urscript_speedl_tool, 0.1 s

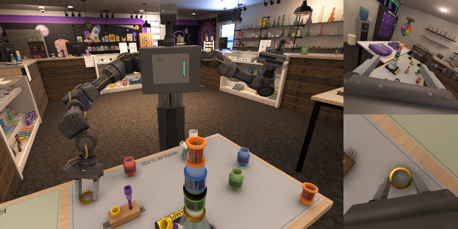R -345 543 524, -5 94 -34, -99 0 12, 57. L 396 95 769, -57 7 -82, -81 -18 55, 110. Base. Camera 561, -1 38 93, 100 3 0

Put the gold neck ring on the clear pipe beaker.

speedl(in_tool([0.035, -0.028, -0.171, 0.07, 0.00, -0.21]), a=5) # right
rq_move(147) # right
speedl(in_tool([0.000, 0.000, 0.000, 0.00, 0.00, 0.00]), a=5) # left
rq_move(0) # left
set_base([0.000, 0.000, 0.00])
